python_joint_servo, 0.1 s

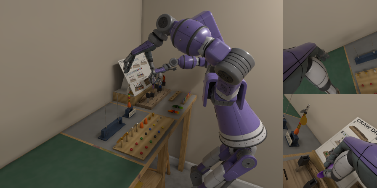R joints 119 97 -97 110 104 -35 -18, 477 -395 175, 27 13 -96, 88 36 30, 10, tips 16 32 124, 23 50 124, 7 63 126, -10 43 55. L joints 23 126 36 101 116 -77 31, 433 299 463, 0 0 -100, -100 0 0, 96, tips 15 12 123, 21 -106 124, 4 -106 125, -13 -107 122. Torso joints 444. Base. Camera 249 1140 711, 19 -90 -38, -98 -22 3
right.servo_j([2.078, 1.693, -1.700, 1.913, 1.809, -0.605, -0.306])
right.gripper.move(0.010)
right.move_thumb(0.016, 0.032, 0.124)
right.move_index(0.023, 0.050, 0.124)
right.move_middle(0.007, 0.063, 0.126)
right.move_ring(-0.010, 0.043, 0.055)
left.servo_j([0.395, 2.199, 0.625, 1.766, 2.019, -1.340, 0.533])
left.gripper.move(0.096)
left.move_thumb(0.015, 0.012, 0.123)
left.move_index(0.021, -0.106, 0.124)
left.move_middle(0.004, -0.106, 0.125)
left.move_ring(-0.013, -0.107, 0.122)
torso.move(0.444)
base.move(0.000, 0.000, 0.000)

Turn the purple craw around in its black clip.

right.servo_j([2.038, 1.711, -1.643, 2.062, 1.281, -0.631, 0.363])
right.gripper.move(0.000)
right.move_thumb(0.016, 0.041, 0.121)
right.move_index(0.023, 0.051, 0.124)
right.move_middle(0.005, 0.055, 0.122)
right.move_ring(-0.011, 0.043, 0.056)
